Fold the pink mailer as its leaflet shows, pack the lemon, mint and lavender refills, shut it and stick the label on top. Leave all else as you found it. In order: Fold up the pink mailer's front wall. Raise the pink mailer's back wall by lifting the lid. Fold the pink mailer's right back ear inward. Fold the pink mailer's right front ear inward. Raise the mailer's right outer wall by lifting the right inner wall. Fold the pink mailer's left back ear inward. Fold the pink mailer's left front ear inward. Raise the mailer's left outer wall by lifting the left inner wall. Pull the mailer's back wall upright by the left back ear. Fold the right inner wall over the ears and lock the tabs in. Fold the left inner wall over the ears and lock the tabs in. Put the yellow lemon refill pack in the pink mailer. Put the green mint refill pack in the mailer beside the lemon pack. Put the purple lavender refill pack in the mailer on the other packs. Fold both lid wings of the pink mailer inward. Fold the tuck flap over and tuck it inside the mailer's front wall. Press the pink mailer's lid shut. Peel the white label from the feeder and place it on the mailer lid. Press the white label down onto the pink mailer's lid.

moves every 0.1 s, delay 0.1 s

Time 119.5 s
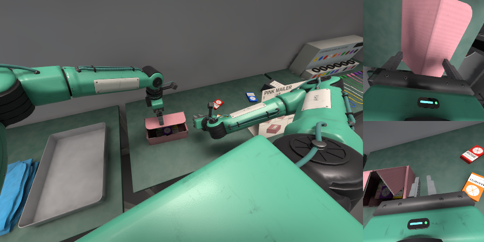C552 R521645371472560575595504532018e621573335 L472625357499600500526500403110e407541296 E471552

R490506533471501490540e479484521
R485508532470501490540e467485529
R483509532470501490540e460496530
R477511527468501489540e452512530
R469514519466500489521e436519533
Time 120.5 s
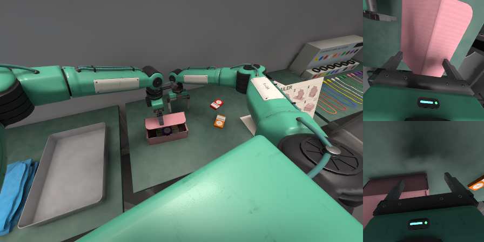C552 R494656392509595469596500528110e569575360 L472625356499600499526500403110e408541295 E471552

R459509481e458512498
R478505489e479506498
hold
hold
hold
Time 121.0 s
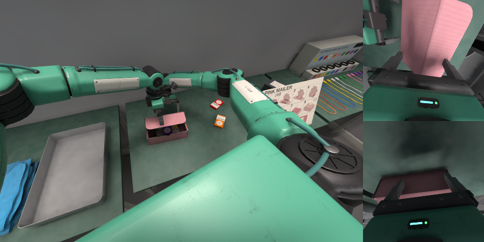C552 R480660386511592463596499527110e551580360 L472625356499600500526500403110e408541296 E471552

hold
hold
R500498498
R501498498
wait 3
R501502496497502500500
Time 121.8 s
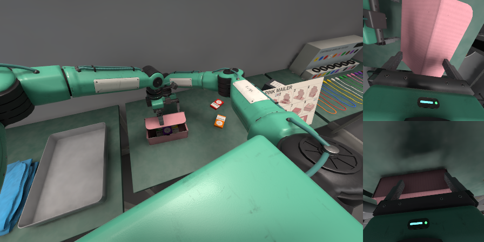C552 R480659386511592463596499527110e551580360 L472625356499600500526500403110e408541296 E471552

R503504493494504499500 L499500500
R503504493493504498500 L497502504501502500500
R501502494494502498500 L496506506501504500500
R500501495496500499500 L497512503
R500500496 L499518498e504508503
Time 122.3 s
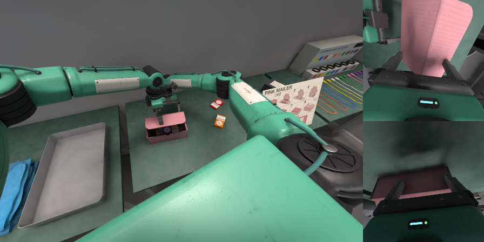C552 R481661385511588454597500522110e550582360 L472626358499600499523500403110e408542296 E471552

L500521495501501501500e503509502
L500522493502501501481
L501520488
L502517485503500500469
L500513491501500500500
